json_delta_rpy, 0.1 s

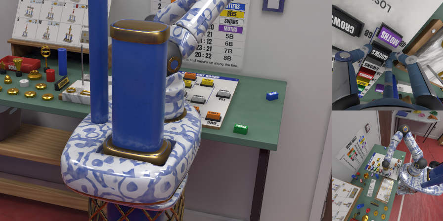R 370 130 38, -3 1 -100, -4 100 2, 31, tips 0 -47 147, 8 9 147, -8 8 146. Base. Camera -1262 -358 764, 88 23 -43, 27 -96 4

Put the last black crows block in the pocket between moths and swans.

{"arm": {"grip": 0.11}}
